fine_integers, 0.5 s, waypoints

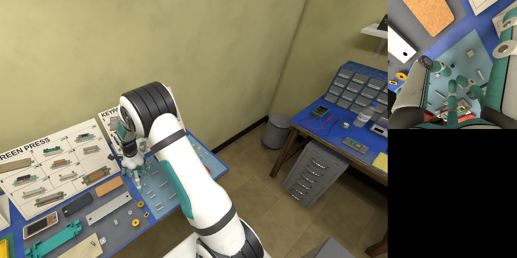R 604 40 50, 0 0 -100, 0 -100 0, 16, tips 0 -16 132, 113 -37 129, 9 13 133, -9 13 133, -111 -36 131. Base. Camera 10 138 849, 58 -43 -69, -60 -80 0
60411,3970,4987,-31409,-62,12,1597,0,-1634,13246,11329,-3655,12873,938,1263,13277,-907,1303,13276,-11107,-3589,13092,0,0,0

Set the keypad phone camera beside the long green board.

60324,3816,3617,-31411,-479,17,1659,0,-1656,13165,11349,-3650,12913,985,1317,13288,-887,1326,13296,-11308,-3633,12887,4,3,0
